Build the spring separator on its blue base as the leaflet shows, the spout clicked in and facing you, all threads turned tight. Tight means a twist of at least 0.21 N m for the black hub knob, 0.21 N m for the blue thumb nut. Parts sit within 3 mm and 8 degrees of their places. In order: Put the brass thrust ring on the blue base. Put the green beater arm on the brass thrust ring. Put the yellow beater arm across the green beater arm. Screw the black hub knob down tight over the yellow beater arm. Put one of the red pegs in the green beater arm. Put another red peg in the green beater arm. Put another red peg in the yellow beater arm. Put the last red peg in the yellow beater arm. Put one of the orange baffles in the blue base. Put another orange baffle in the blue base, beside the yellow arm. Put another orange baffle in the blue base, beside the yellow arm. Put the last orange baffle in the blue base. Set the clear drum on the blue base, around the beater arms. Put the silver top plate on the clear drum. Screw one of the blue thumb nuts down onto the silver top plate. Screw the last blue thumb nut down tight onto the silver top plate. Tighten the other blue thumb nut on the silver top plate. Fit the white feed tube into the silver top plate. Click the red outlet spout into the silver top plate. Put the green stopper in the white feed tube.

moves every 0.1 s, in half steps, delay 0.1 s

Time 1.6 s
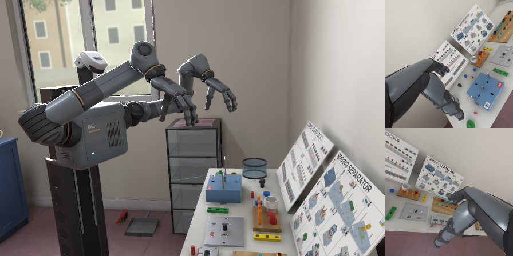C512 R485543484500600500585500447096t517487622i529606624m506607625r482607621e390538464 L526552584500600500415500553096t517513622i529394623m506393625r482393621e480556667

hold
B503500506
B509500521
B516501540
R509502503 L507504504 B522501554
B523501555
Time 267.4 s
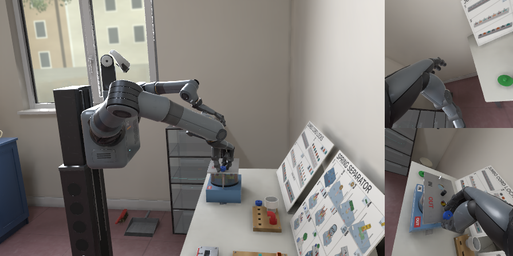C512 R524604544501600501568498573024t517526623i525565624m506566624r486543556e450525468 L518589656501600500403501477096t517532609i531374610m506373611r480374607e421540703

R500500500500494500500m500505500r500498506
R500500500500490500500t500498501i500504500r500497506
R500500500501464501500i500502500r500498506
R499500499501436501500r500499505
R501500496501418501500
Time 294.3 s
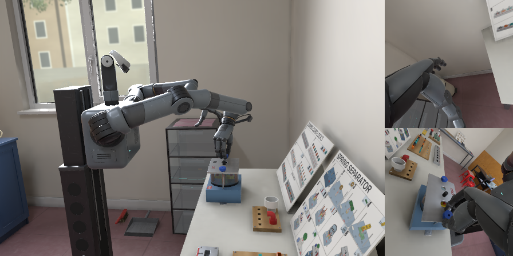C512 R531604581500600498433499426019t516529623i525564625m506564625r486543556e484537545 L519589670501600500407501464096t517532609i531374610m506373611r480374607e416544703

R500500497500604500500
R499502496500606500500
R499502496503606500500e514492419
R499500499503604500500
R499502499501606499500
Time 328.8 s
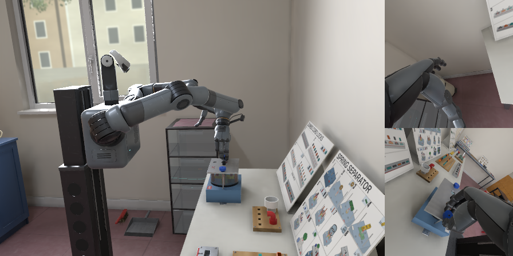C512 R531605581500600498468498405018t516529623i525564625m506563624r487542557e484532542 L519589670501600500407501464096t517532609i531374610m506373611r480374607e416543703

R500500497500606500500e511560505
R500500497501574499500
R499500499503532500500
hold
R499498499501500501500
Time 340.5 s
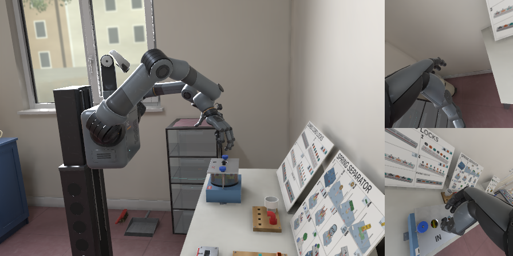C512 R529590569503600499566497425033t517522623i526572625m506571625r487540567e468503525 L518589670501600500407501464096t517532609i531374610m506373611r480374607e416543703

R495496476501402501500e467494387
R494498475501402501500e467512379
R494498472500404503500e469532377
R495500468500410503500
R492504451501426501500
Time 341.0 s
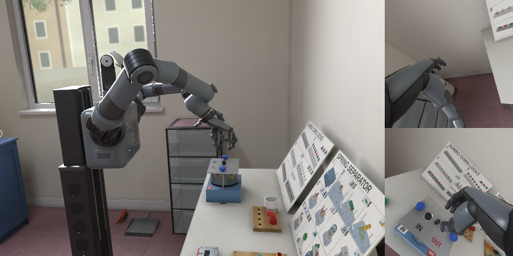C512 R527589562502600500600498507033t517522623i526572625m506571625r487540567e459504495 L518589670501600500407501464096t517532609i531374610m506373611r480374607e416543703

R489508431501444501500
R486522422501468501500
R488538427
R492542453500500503500
R498538484e503506497
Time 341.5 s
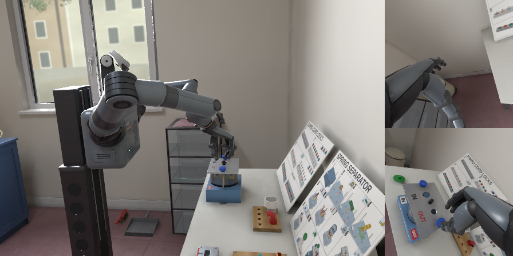C512 R524595544502600501591498541033t517522623i526572625m506571625r487540567e448518470 L518589669501600500407501464096t517532609i531374610m506373611r480374607e416543703

R501524499e507496507
hold
hold
hold
hold
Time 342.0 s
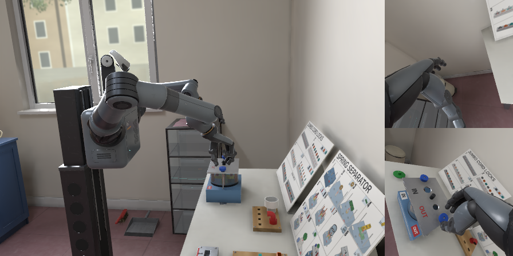C512 R524599544501600501591499541033t517522623i526572625m506571625r487540567e448519470 L518589670501600500407501464096t517532609i531374610m506373611r480374607e416543703

hold
R501504501
R500510500
R499518499
R499524499
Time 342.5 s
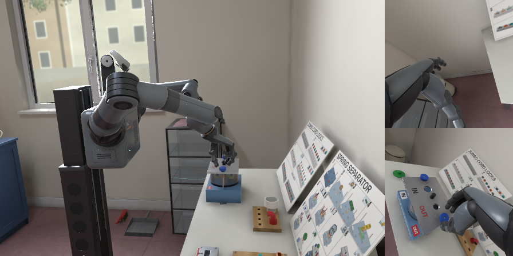C512 R524600544501600501591499541033t517522623i526572625m506571625r487540567e449519470 L518589670501600500407501464096t517532609i531374610m506373611r480374607e416543703

R500522500
R500516500
R500508500
hold
R500500500
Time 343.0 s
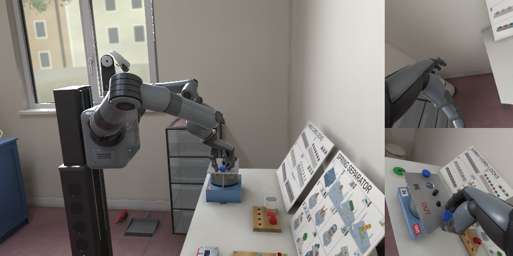C512 R524605544501600501591499541033t517522623i526572625m506571625r487540567e451520471 L518589670501600500407501464096t517532609i531374610m506373611r480374607e416543703

hold
Rt500502500i500498500m500497500
R500500500500502500500t500505500i500496500m500495500
R500500500500504500500i500496500m500495500
R500500500500504500500t500504500i500496500m500495500
R500500500499506499500t500503500i500496500m500495500
R500500500499506499500t500498500i500496500m500495500
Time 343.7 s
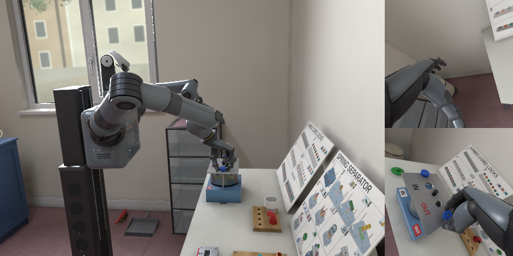C512 R524605544501600501592499538024t517526623i525567625m506565625r487540567e451519471 L518589670501600500407501464096t517532609i531374610m506373611r480374607e416543703

R500500500500504500500t500498500i500495500m500499499
R500500500500504500500t500506499i500498499m500497498
R497500500500510500500t502520495i499492497m500491496r500500498
R497500500500536500500t503530490i499487495m500485494r500500497e513492515
R499500501500564500500t503523492i499489496m500488495
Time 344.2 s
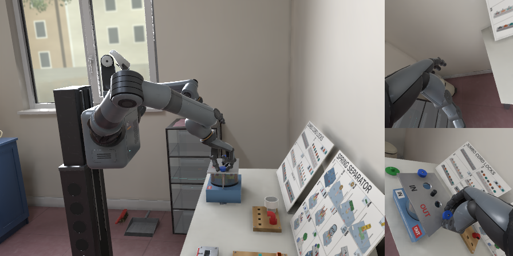C512 R524605544501600501595499530019t516528623i525564624m506563624r487540566e451518473 L518589670501600500407501464096t517532609i531374610m506373611r480374607e416543703

R501498501499578499500t504524492i499487496m500486494r500500497
R501498501499586499500t506527490i499486495m500484493r500500497
R501498501499590499500t507531488i499484495m500483492r500500497
R501498501499590499500t507532487r500500497
R501498501499588499500r500500497e549492578
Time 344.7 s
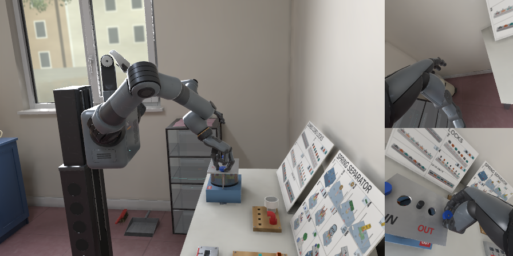C512 R524605544501600500590499456018t514528623i525563624m506562624r487540561e462513486 L518589670501600500407501464096t517532609i531374610m506373611r480374607e416543703

R501498501499588499500
R501498501497564500500t508532487r500501498
R500498500499528501500
hold
Rt510532487r500501499
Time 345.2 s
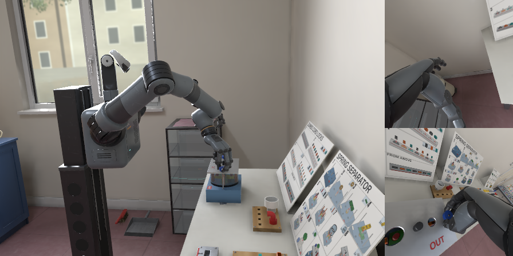C512 R524605544501600499555499416018t513529623i525563624m506563624r487541558e471513500 L519589670501600500407501464096t517532609i531374610m506373611r480374607e416543703

hold
hold
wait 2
Rt510532487m500482492r500501499
hold
hold
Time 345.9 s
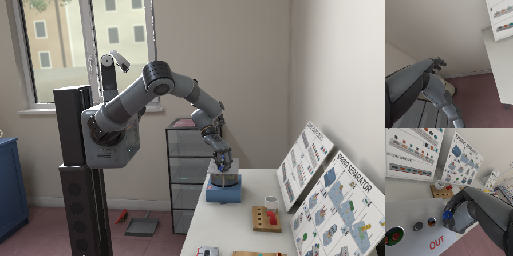C512 R524605544501600499555499417018t514528623i525563624m506563624r486542557e471513500 L518589670501600500407501464096t517532609i531374610m506373611r480374607e416543703

R501498499500548500500
R501498499500586500500
R501498501499562499500
R501498501t510533486
hold
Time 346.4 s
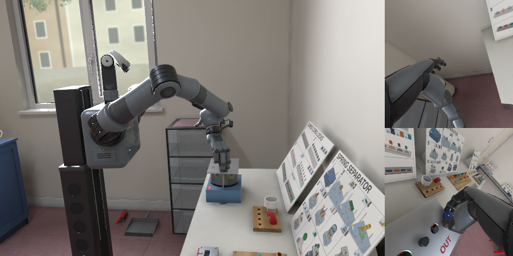C512 R525605544500600498519498402018t515528623i525563624m506563625r486543556e476516506 L519590670501600500407501464096t517532609i531374610m506373611r480374607e416543703

R497498500500502500500
Rt503530487m500482490
hold
R497498500500508500500e499498507
R499498499500546500500e512510520
